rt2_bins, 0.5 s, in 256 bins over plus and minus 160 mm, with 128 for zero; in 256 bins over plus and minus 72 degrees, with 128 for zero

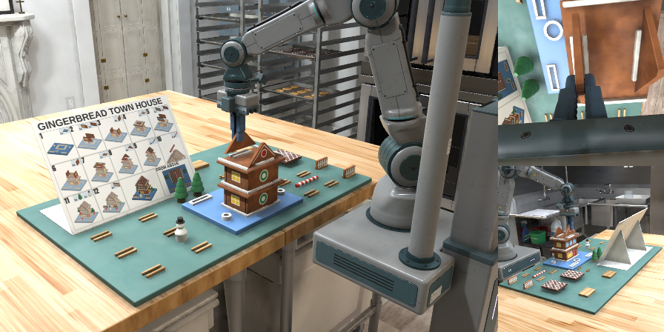R 442 209 1122, 0 0 -100, -100 -2 0, 8. Base. Camera -483 1089 1547, 66 -66 -37, -71 -71 0

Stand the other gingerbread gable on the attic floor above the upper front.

0 128 128 120 128 128 128 235 128 128 128
